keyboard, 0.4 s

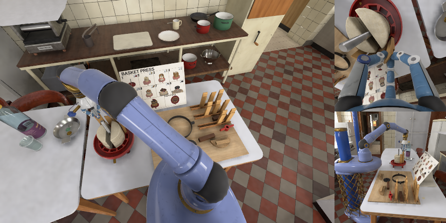R -366 606 416, 4 100 -5, -65 6 76, 5, tips 0 -14 147, 8 5 144, -6 5 145. Base. Head -13 54. Camera 832, 0 81 58, 100 0 0

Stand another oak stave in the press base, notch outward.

> d1 f3 x5
